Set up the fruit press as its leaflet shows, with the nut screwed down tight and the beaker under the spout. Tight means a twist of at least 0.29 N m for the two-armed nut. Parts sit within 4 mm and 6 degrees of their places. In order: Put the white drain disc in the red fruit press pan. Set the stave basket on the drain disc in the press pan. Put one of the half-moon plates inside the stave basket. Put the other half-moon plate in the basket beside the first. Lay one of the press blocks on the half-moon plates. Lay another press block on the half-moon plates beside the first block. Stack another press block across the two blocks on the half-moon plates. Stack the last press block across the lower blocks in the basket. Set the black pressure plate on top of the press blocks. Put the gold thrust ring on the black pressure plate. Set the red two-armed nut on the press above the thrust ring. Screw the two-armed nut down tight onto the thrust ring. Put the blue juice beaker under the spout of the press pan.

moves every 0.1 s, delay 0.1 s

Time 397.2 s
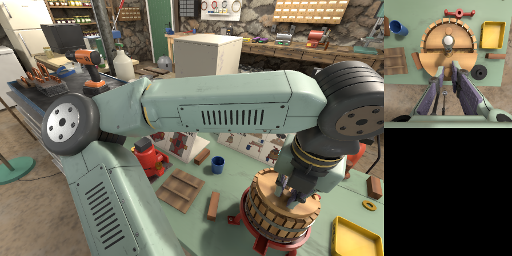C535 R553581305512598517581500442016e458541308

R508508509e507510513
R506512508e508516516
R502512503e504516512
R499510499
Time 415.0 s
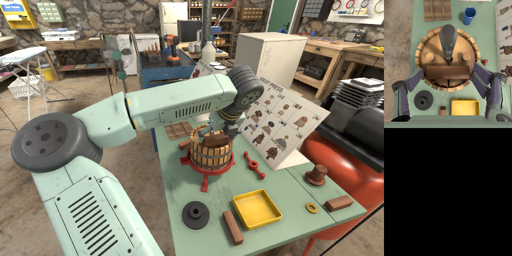C535 R522590366488590541596500529104e448547303

R500494498499501501500
R501483495498503502500
R503482489497506503500
R504493482495511505500
R504506479493515507500
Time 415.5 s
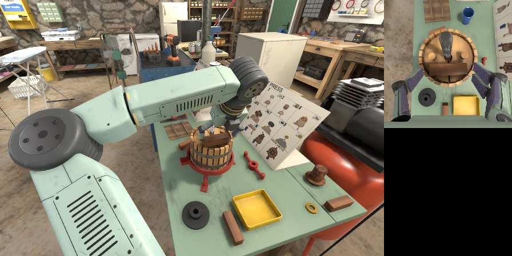C535 R523585363488591539597503524104e449545303

R505511479492516508500
R505513479492516507500
R505514479492516507500
R504514479492516506505
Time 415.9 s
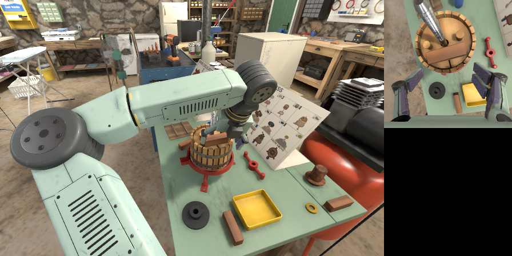C535 R524588356486593534599513504104e449545303

R505514479491517506500
R505514480491517506500
R505515480492517506500
R504515480492516505500
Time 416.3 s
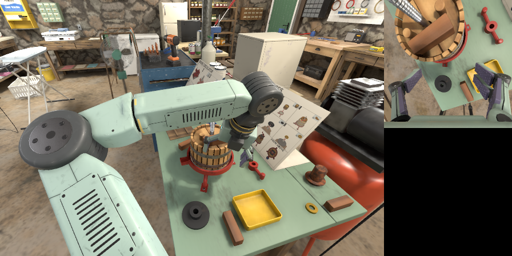C535 R527595346485596525594522475109e450547305

R504515479491516504500
R504514480491516504500
R505514480491517504500
R505514480492517503500
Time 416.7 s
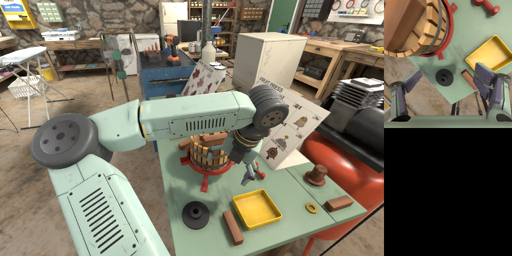C535 R528600338484597518586523454109e451550307

R504515479491517503500
R504514480491517503500e503498502
R505514480491517503500e505494502
R504514480492516502500
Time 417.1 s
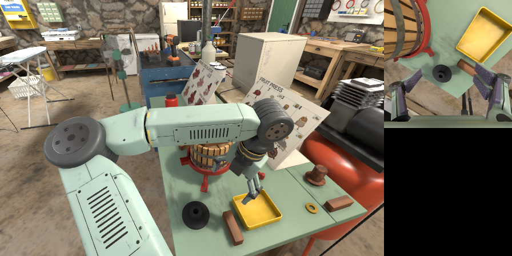C535 R530607329482598510568519429109e452553309

R504515480491517501500
R504514481491517501500
R505514480491517501500
R505513480492516501500e506507507
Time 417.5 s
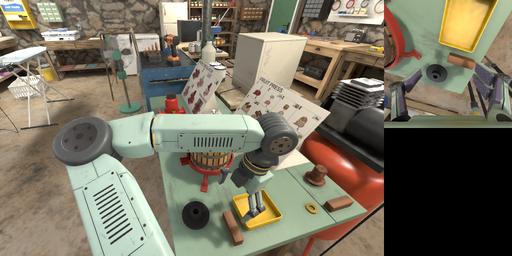C535 R532613320481598502547511413109e454555312

R504513481492516501500e505496503
R503510486493512500500e505494501
R502505493e502496500
hold
